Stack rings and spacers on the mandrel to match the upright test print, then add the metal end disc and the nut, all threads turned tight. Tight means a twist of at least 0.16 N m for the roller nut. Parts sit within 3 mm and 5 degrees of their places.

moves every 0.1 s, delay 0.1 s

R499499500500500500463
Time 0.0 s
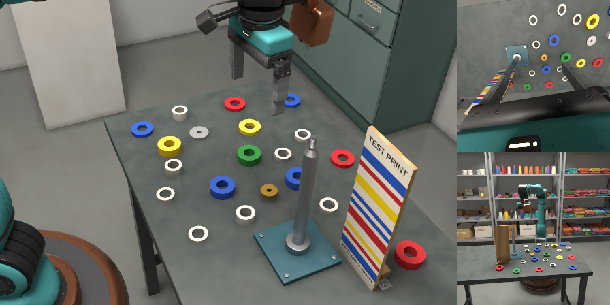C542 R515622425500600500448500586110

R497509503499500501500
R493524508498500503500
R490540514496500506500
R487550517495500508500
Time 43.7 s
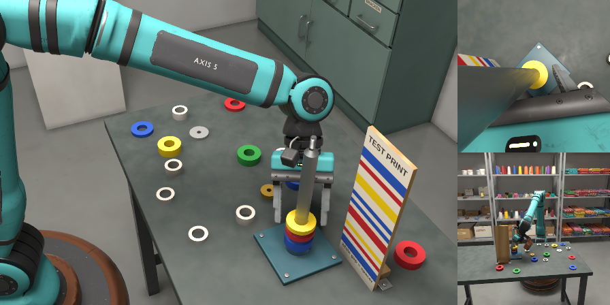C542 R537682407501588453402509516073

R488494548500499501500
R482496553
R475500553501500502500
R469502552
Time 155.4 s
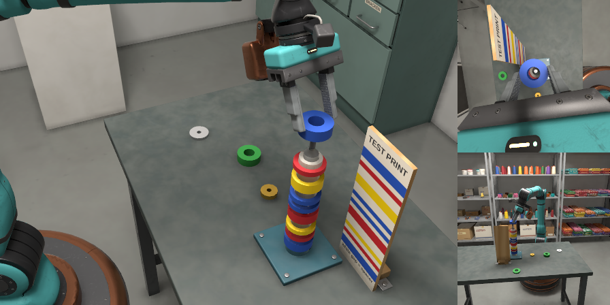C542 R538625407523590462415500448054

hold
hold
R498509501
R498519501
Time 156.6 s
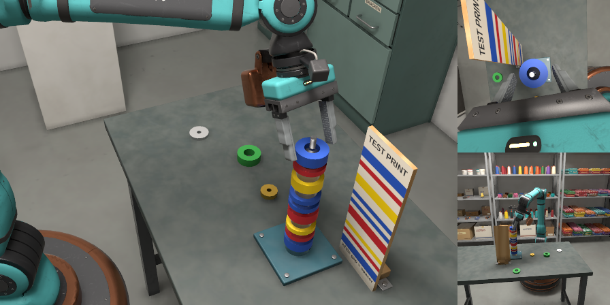C542 R538638407523590462415500448073

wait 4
R498499501
hold
hold
hold
R491496514
R482495528500500500492
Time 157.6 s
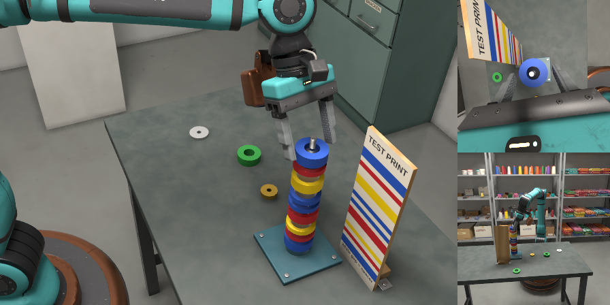C542 R537638407523590462415500448073

R475498539501500500500
R474507541503500501500
R474519542504500502500
R473528544504500503500
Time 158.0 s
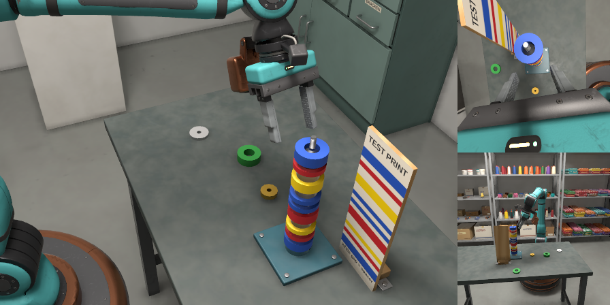C542 R530638419523590463415500448065

R472533546504500503500
R472534547504500502500
R472533546504500502500
R472534546504500502500
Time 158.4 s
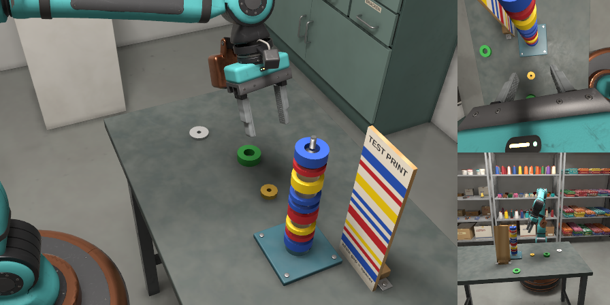C542 R520650436520592467415500448065

R472534546504500502500
R472534547504500502500
R472533547503500502500
R473534546503500502500
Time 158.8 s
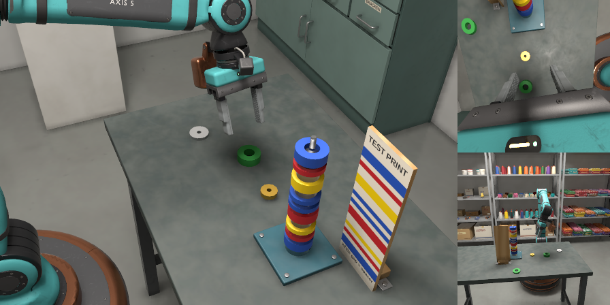C542 R510663453518594470414500448065

R473534546503500502500
R473534546504500502500
R473534547
R473534546503500502500
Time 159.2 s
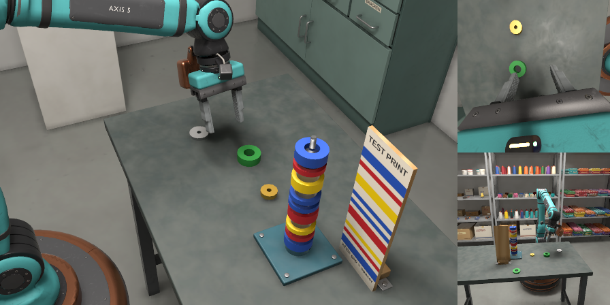C542 R501675470516595473414500448065

R473534546503500502500
R473533545503500502500
R476529541503500501500
R480524534
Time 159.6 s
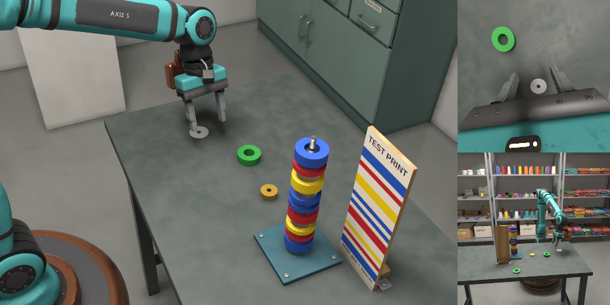C542 R491688488514596476414500448065

R488514521
R495506509
hold
hold
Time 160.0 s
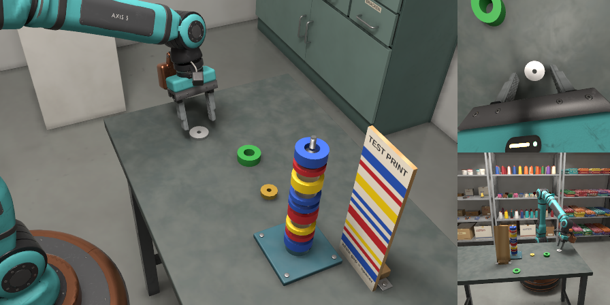C542 R486695497514596477414500448065

hold
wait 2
R500499499
R500499498
hold
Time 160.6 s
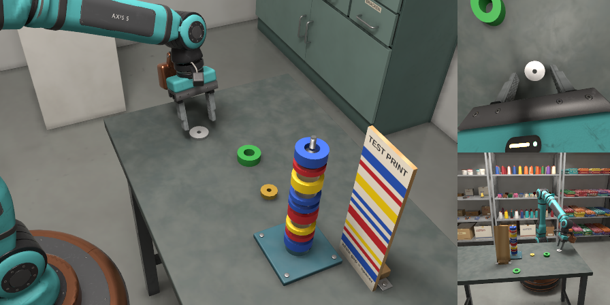C542 R486695497514596477414500448065

hold
hold
R499509500
R499518500
R499521500
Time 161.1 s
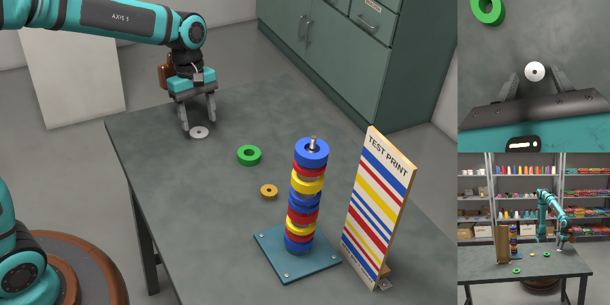C542 R486696496514596478414500448065

R500515500
R500508500
hold
hold
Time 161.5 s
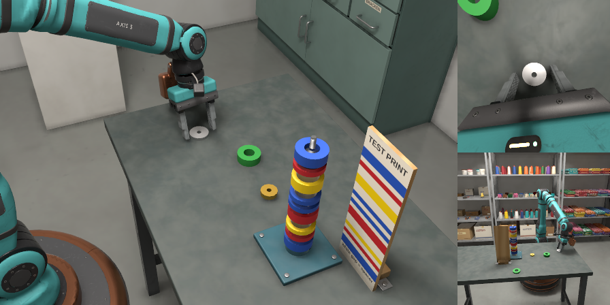C542 R486702497513596477414500448065

R499498499501500500472
hold
hold
hold
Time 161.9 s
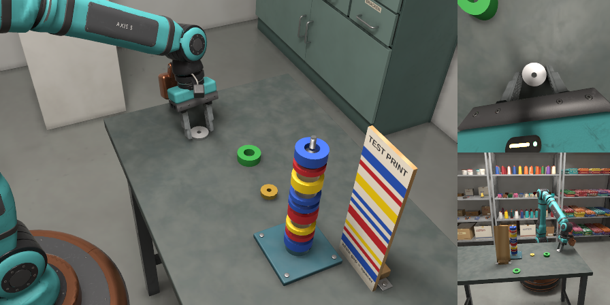C542 R486703497513597478414500448046

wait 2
R500487499
R501474497
R505465489
R511464479
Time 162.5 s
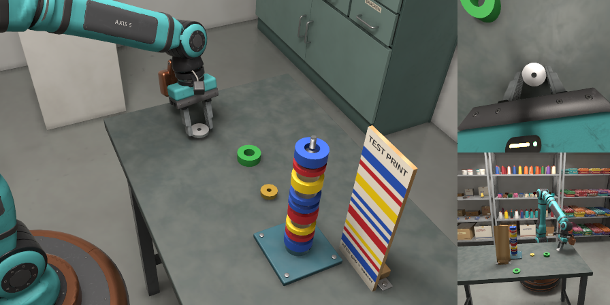C542 R486699496513597478414500448046

R518463468
R521463461
R523462458
R523462458
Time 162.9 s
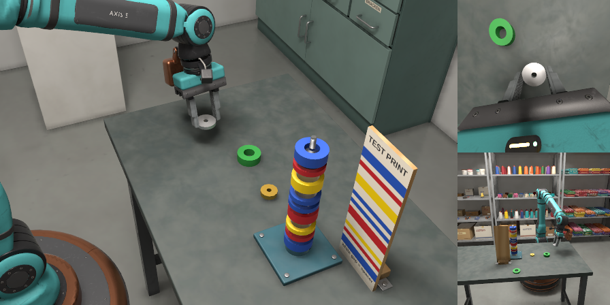C542 R492685486513597479414500448046

R524462458
R524462458
R524462458
R523461459
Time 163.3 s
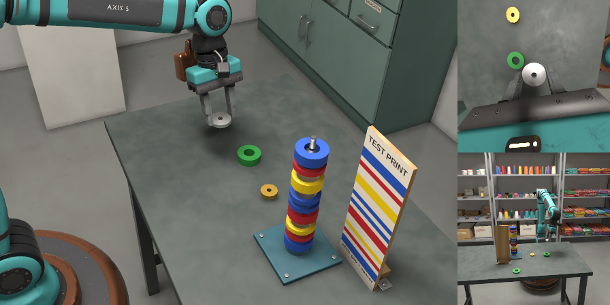C542 R501672471513597479414500448046

R523461459
R523461459
R523461458
R523462458
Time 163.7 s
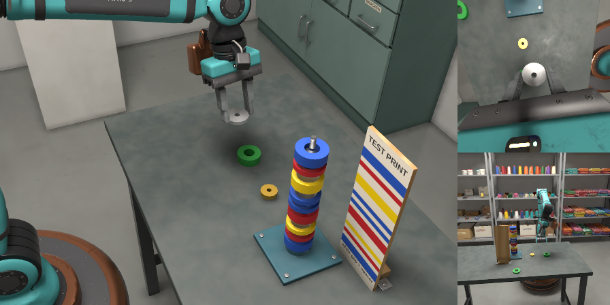C542 R509658456513597479414500448046

R523462458
R524463458
R524463458
R525464457
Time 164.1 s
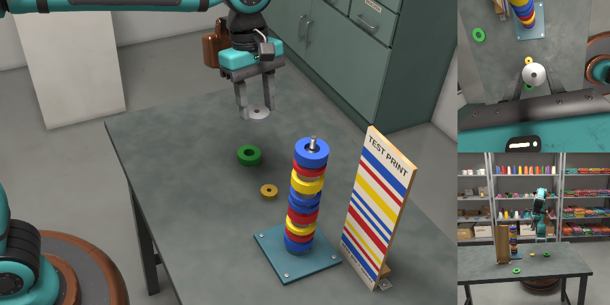C542 R518644440513597479414500448046

R525466456
R525469455
R526475454
R526482454
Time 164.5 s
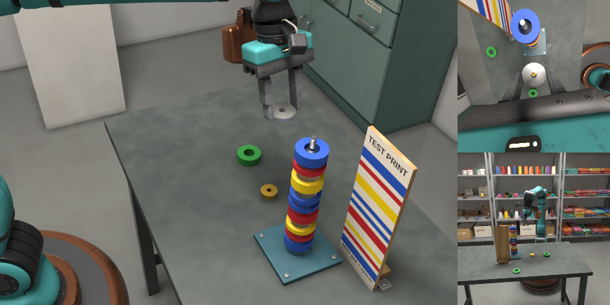C542 R528631424513597479414500448046

R523492459
R517499468
R509501482
R503500493
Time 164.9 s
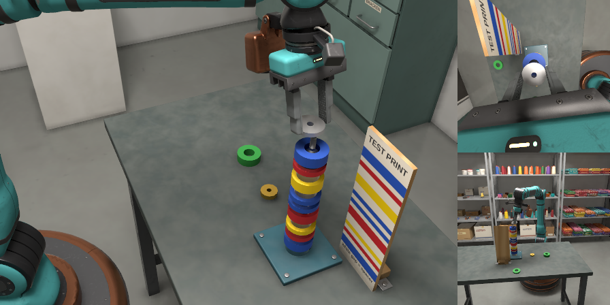C542 R537628408513597479414500448046

hold
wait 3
R498499501
hold
hold
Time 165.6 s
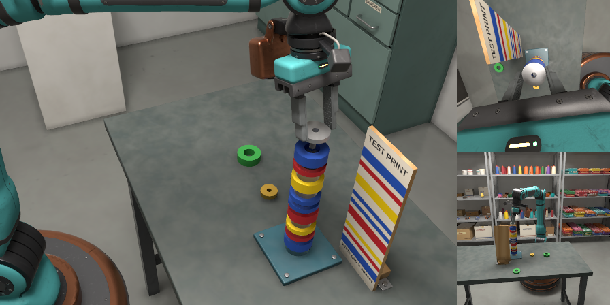C542 R538628407513597478414500448046

R498498501
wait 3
R498501501
R498502501
R498503501
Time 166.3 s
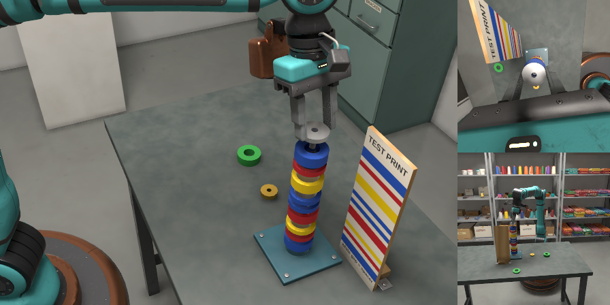C542 R538628407513597478414500448046

R499503500
R499504500
R499504500
hold
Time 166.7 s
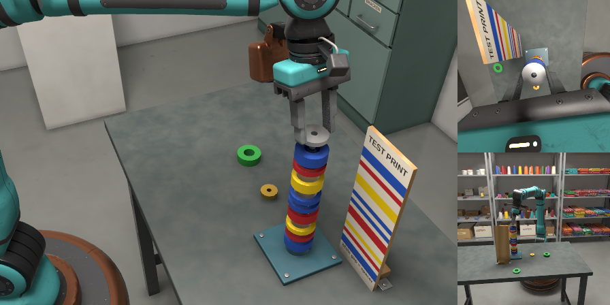C542 R538630407513597478414500448046

R498500501
hold
hold
R499504500
R499510500
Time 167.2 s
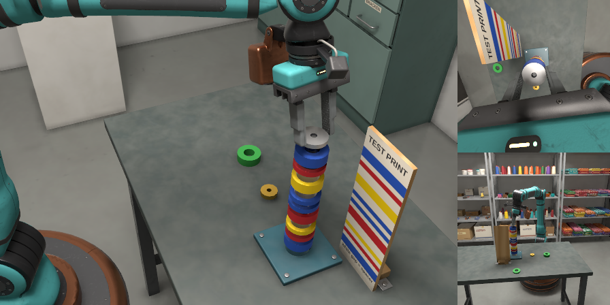C542 R538631407513597478414500448046

R499512500
R498509501500500500519
R498504501
hold
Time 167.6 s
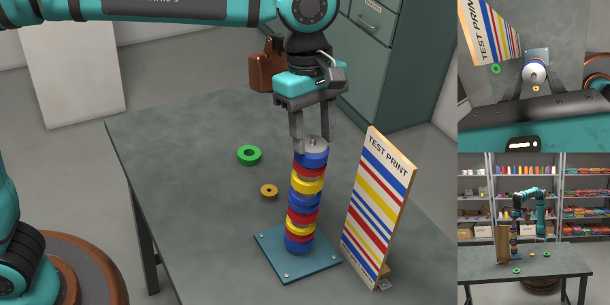C542 R538635407513597478414500448058

R499499500
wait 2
R496488504
R493479509500500500490
R487482518502500501500
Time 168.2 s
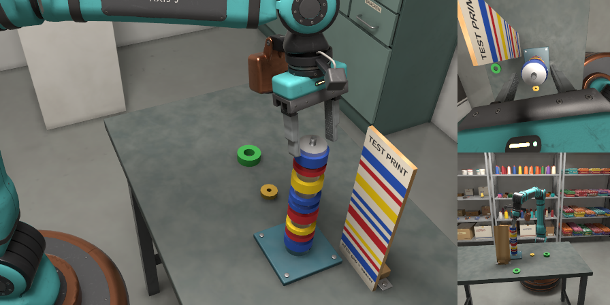C542 R538635407513597478414500448065

R483496526504500503500
R482515534506500504500
R483528539506500504500
R486539541506500503500
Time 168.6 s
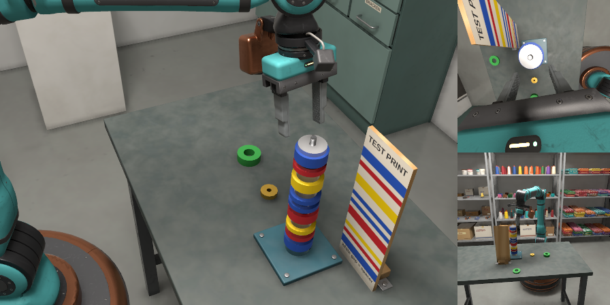C542 R533633416511598482414500448055

R488543539506500503500
R490546536505500503500
R491548533505500503500
R492550531505500502500
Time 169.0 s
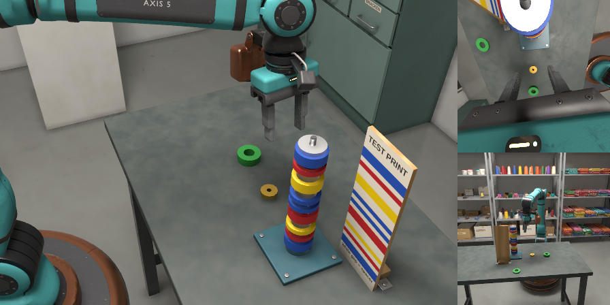C542 R529648430507599489414500449055

R492551528505499502500
R494553523505499502500
R495555518504500503500
R497557513504500503500
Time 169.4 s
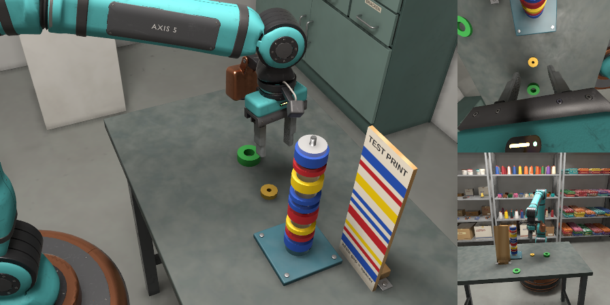C542 R526668441504600494415500448055

R498556509504500502500
R499550505503500501500
R499540503503500501500
R499523501
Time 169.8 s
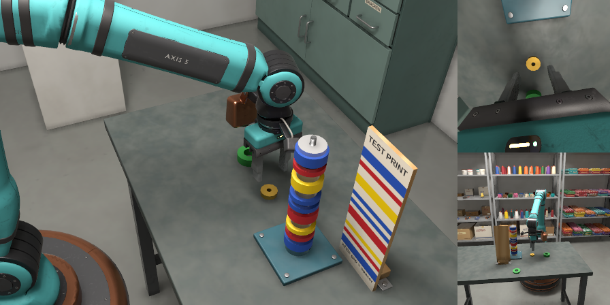C542 R526689445500600499414500448055

hold
hold
hold
hold
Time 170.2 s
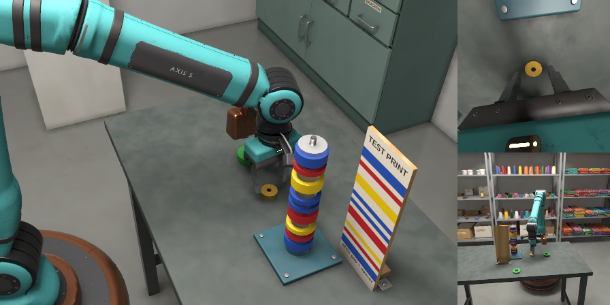C542 R526695445500600500415500448055

R500508501
R500518501
R499521501
R498515500
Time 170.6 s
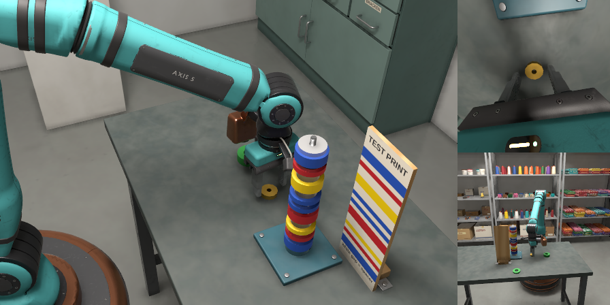C542 R526700445500600500415500448055

R499506500
hold
hold
R499499500500500500472
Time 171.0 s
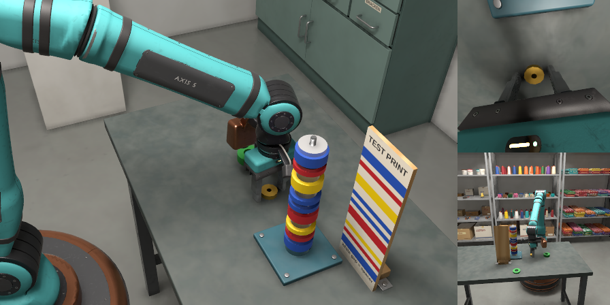C542 R526703445500600500415500448055

hold
hold
hold
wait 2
R498483500
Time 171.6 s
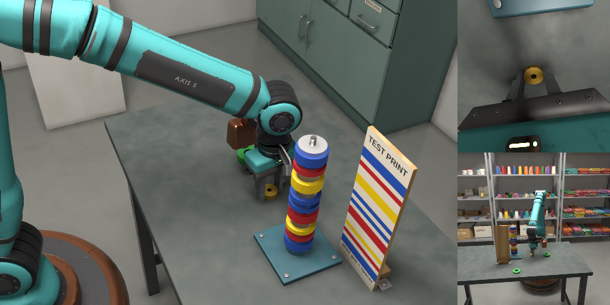C542 R526703445500600500415500448037

R499467500500499500500
R499449500500497499500
R500441500500495500500
R502437499499493500500
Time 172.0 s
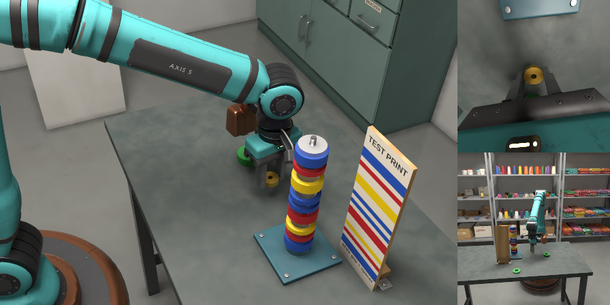C542 R526690445500600500416500446036

R503437496499491500500
R504438492500490500500
R505438488500489500500
R506440483500489500500
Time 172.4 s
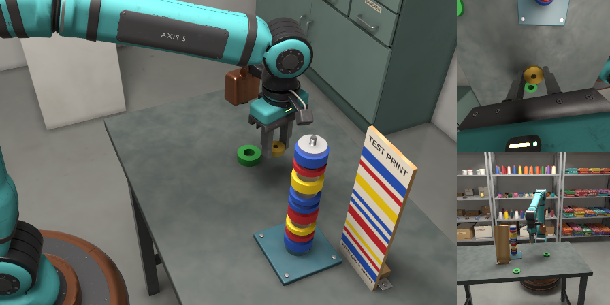C542 R527667443500600500423500437036

R507442478500489500500
R507444473500489500500
R508445470499489500500
R508448467499489500500
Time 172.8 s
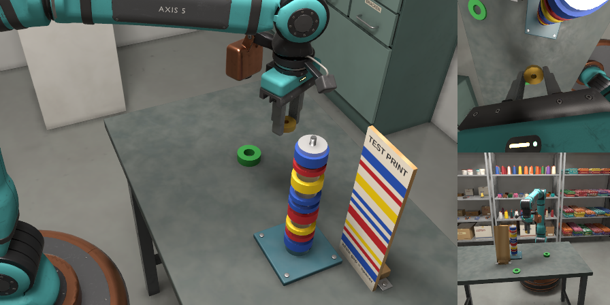C542 R530646435500600501433500426036

R509452463499488500500
R510461456500488500500
R511471451500488499500
R510485455500491499500
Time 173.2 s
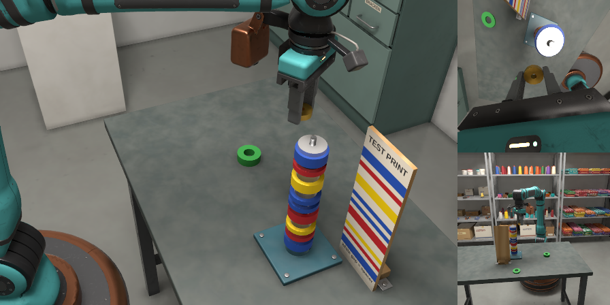C542 R534630420500600501445500416036

R508496464499494500500
R505501479499497500500
R501501491
hold
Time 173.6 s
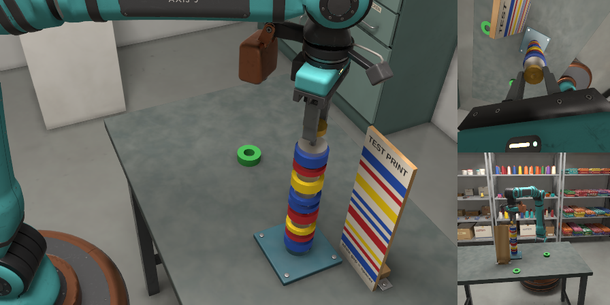C542 R538628408500600500452500412036

hold
hold
R499500500
R499502500
R499502500
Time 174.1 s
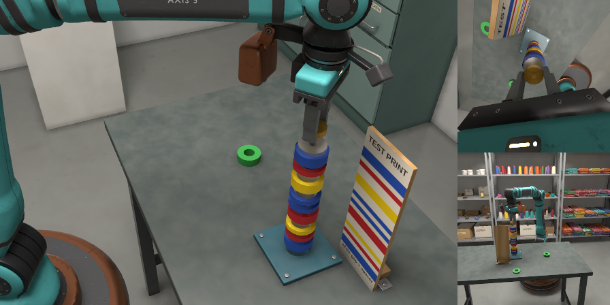C542 R537628408500600500452500412036

R499502501
R498503501
R498505500
R498505500
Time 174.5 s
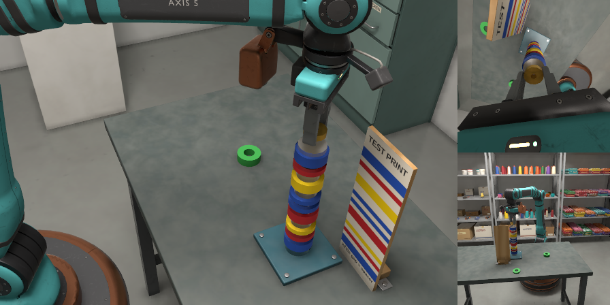C542 R538630408500600500452500412037

R499504500
hold
hold
R499500501500522500500
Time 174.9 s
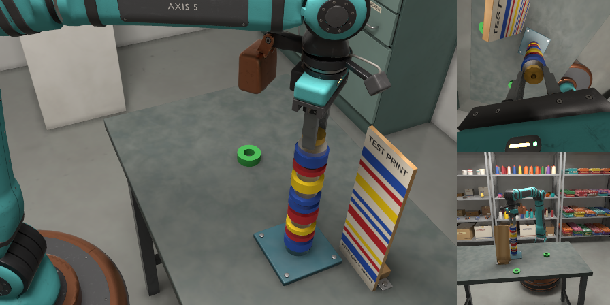C542 R538632407500600500452500412036

R499500501500544500500
R499500501500559500500
R499499501500562500500
R499499501500562500500
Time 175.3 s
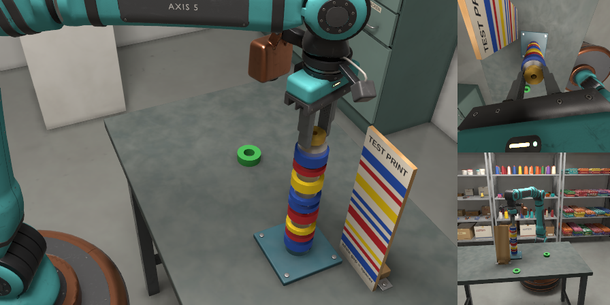C542 R538632407500600500419500442035

R499499501500562500500
R499499501500562500490
R499499501500563500500
R499499501500563500500
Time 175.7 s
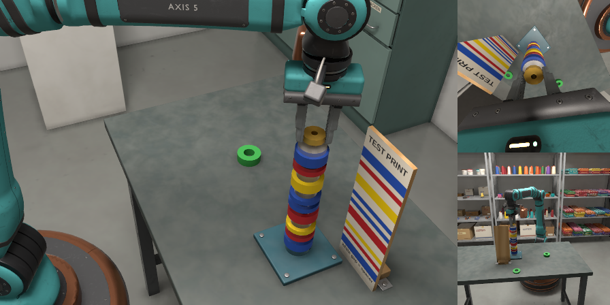C542 R537632407500600500402500518035

R499499501500562500500
R499499501500562500500
R499499501500562500500
R499499501500562500500
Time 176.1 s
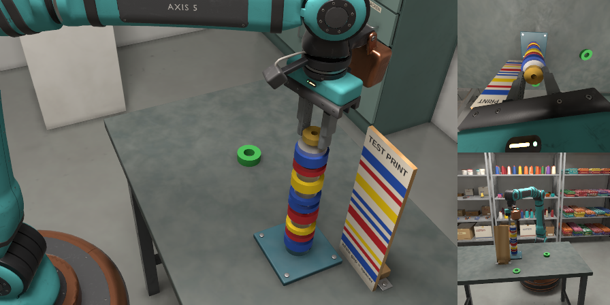C542 R537632407500600500445500583035

R499499501500562500500
R499499501500562500500
R499499501500562500500
R499499501500562500500
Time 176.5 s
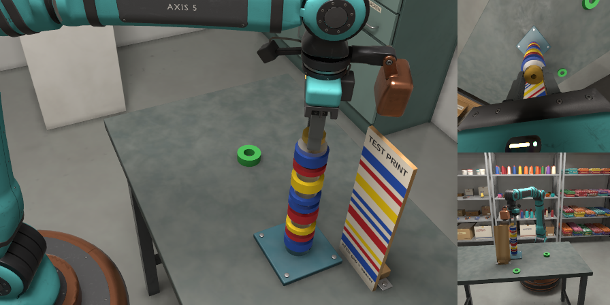C542 R537632407500600500522500598035

R499499501500563500500
R499499501500563500500
R499499501500562500500
R499499501500562500500
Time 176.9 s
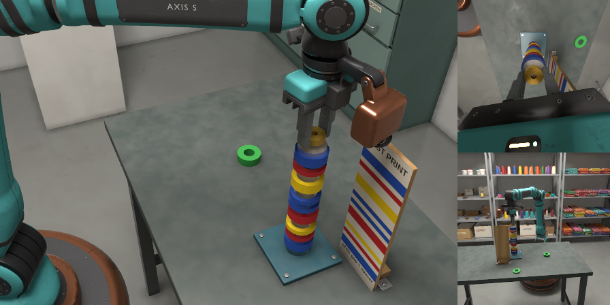C542 R537632407500600500586500552035

R499499501500562500500
R499499501500562500500
R499499501500562500500
R499499501500562500500
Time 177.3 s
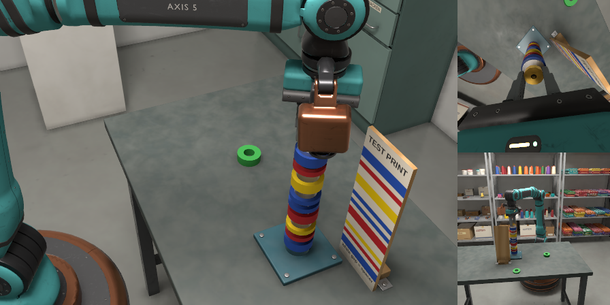C542 R538632407500600500597500475035

R499499501500562500500
R499499501500562500500
R499499501500559500500
R499499501500540500500
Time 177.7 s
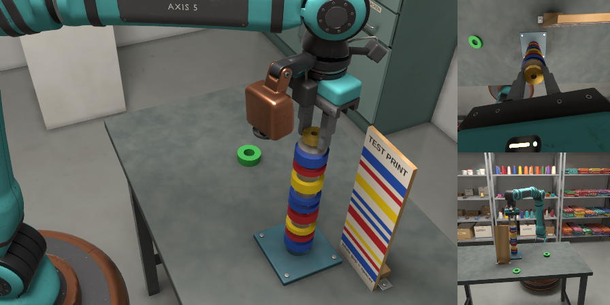C542 R538632407500600500549500413035

R499499501500519500500
hold
hold
hold
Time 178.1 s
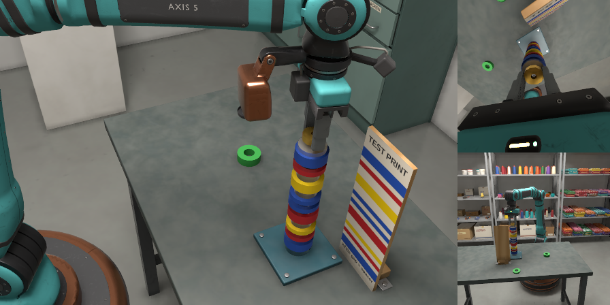C542 R538632407500600500515500401035

R499499501500500500515
hold
hold
hold
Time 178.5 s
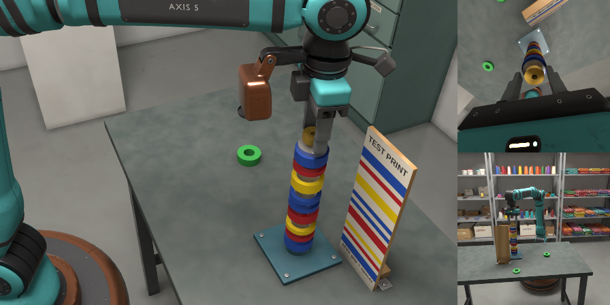C542 R538632408500600500515500401050

R498498500500488500500
R498498500500467500500
R498499500500449500500
R498499500500441500500
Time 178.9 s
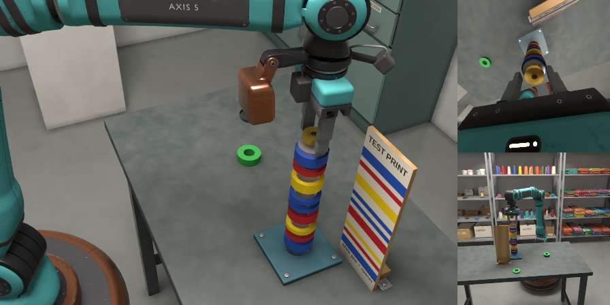C542 R538632408500600500531500405050

R499499500500440500500
R499498500500440500500
R499498501500440500500
R498498501500440500500
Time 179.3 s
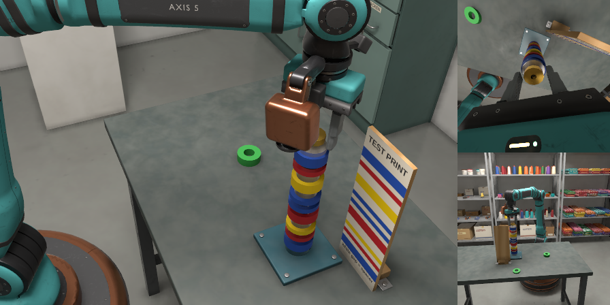C542 R538632407500600500588500453050

R498499501500439499500
R498499500500439499500
R499499500500440500500
R499498500500440500500
